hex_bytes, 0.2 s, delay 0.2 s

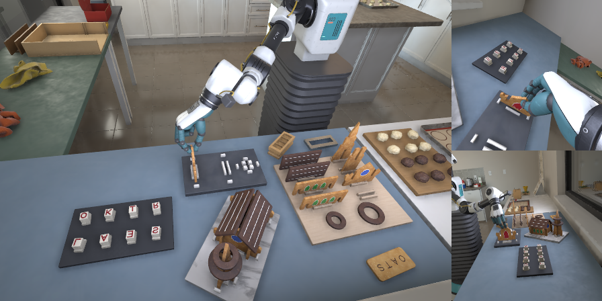R -77 499 513, 4 98 -21, -97 -1 -25, 3, tips 15 40 124, 21 58 125, 4 57 124, -10 40 66, -22 39 60. Base. Camera 624, 3 70 71, 100 -4 0

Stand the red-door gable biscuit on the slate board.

7F87FE832800800800FFF800800800800800800800800800800800800800800800800800800
